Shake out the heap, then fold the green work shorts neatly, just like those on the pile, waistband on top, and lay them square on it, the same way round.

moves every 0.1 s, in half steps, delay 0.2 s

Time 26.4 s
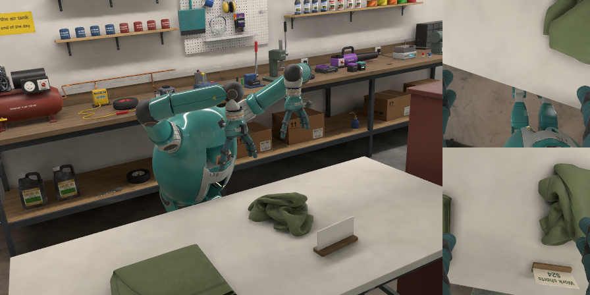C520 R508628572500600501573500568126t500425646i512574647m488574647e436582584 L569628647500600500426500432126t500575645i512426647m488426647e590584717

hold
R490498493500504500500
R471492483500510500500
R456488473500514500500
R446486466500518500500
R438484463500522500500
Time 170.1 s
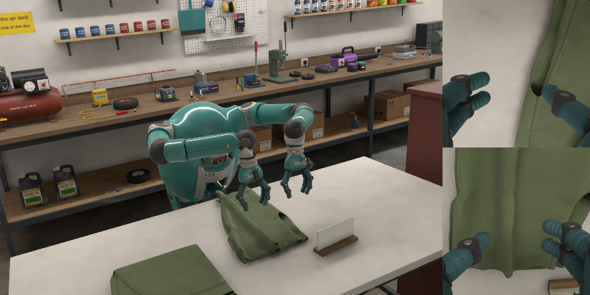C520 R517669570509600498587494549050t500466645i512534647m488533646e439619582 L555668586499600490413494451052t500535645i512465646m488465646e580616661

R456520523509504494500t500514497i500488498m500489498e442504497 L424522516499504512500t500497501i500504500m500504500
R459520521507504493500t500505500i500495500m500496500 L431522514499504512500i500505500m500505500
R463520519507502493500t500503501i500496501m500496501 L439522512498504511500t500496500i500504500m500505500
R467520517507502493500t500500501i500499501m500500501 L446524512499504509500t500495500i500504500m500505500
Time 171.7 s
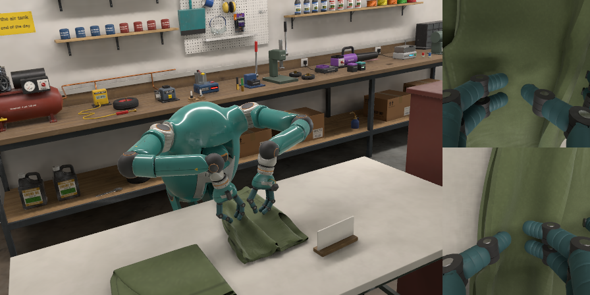C520 R500688579522597510587476542016t500484645i512516646m488517646e414629582 L525687592478597489412476458015t500515645i512483646m488483646e580629660

L500512500
R500504500
hold
hold
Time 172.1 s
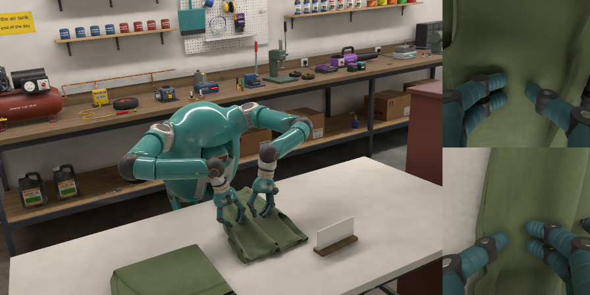C520 R500691579522597510587476542017t500483645i512517646m488517647e414630582 L525690592479597489412476458017t500518646i512483646m488483646e579630660

hold
Rt500498501 Lm500499501
R500502500
hold
R500504500 L500504500
R500506500 L503504499
L506504502i500499501
Rt500497501 L509504504m500498501
R500504500 L513504506
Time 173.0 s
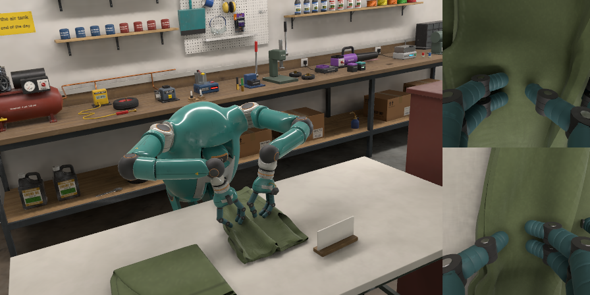C520 R500691579522597510587476542017t500483645i512517646m488517647e414630582 L526690592479597489412476458016t500518646i512484646m488485646e580630660

Rt500496502 L516502506i500497501
L517502507502500501500m500496501
L516504508i500496501m500495501
L514502507
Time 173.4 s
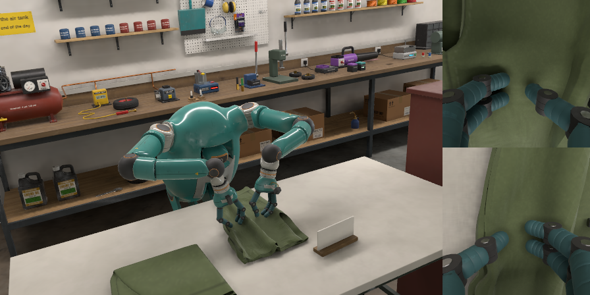C520 R500691579522597510587476542017t500483645i512517646m488517647e414630582 L528690593478597490413476458016t500518646i512485646m488485646e582631662

Rt500496501 L514502504i500495501
Rt500495501 L512502503m500495501
L509502504i500495501m500495501
Rt500495502
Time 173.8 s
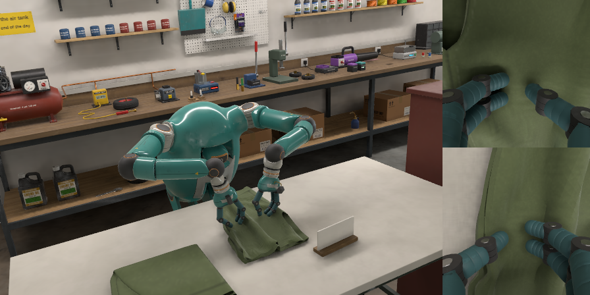C520 R500691579522597510587476542017t500483645i512517646m488517647e414630582 L531690594478597490413476458017t500518646i512484646m488484646e584631663

Li500495501
L503504499
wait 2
L506502502m500496502
L509502504
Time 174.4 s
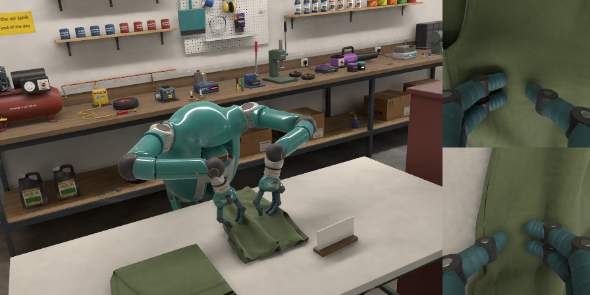C520 R500691579522597510587476542017t500482646i512517646m488517647e414630582 L531690595478597490413476458018t500518646i512483646m488483646e584631664

Rt500495501 L512502503i500496502
R498504499t500493501i500501500m500501500 L512500503t500501500i500495502m500495502
R498492499 L508490503m500494501
R499478497t500492502i500502500m500502500 L504476501t500502500i500495501m500494501
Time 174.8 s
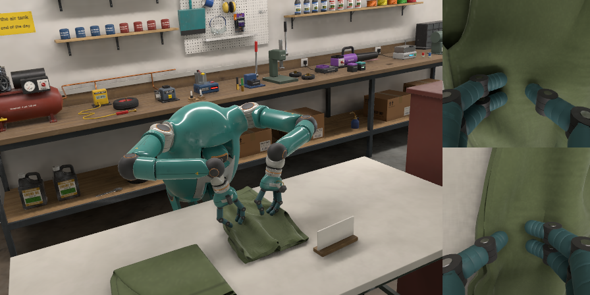C520 R500691579522597510587476542018t500482645i512517646m488517647e414630582 L533690595478597490413476458019t500518646i512482647m488483647e585630665

R499468497m500501500 L504468498m500495500
R501466498t500499500i500502500m500502500 L504466498t500502500i500500499m500500499
R502470497t500503499 L504470498i500502499m500502499
R503472495t500501498i500504500m500503500 L505474496t500503500i500500499m500500499
